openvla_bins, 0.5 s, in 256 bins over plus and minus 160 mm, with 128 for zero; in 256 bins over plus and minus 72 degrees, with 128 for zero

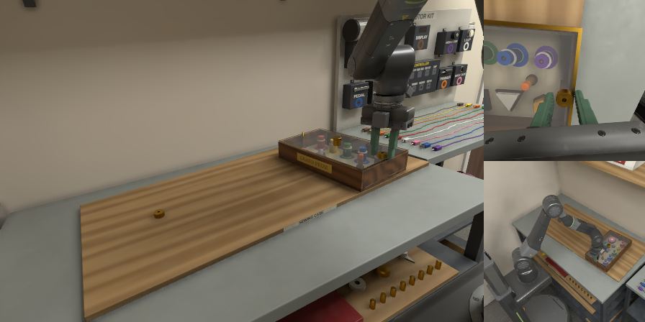R 372 -24 735, 9 92 37, 66 23 -72, 31. Base. Camera 381, -9 -92 -38

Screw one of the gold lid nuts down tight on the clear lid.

128 128 128 120 36 91 73 128 128 128
